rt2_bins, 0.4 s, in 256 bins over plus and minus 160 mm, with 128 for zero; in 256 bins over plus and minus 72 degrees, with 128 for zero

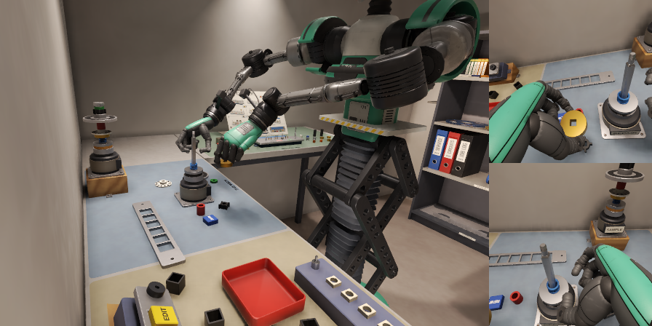R 511 -196 138, 18 56 -81, 95 -31 -1, 17, tips 17 25 106, 17 69 108, 7 44 74, -10 40 66, -22 38 60. L 461 -68 148, 13 -35 -93, -94 -34 0, 24, tips 15 -20 124, 16 -73 125, 6 -45 63, -10 -43 56, -22 -42 51. Base. Camera 798 660 408, -46 -83 -31, -88 47 5

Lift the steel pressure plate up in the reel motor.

0 128 128 128 128 128 128 210 128 128 128 128 128 128 128 128 128 128 128 128 128 128 128 128 128 62 128 128 128 231 128 128 128 128 128 128 128 128 128 128 128 128 128 128 128 128 128 128
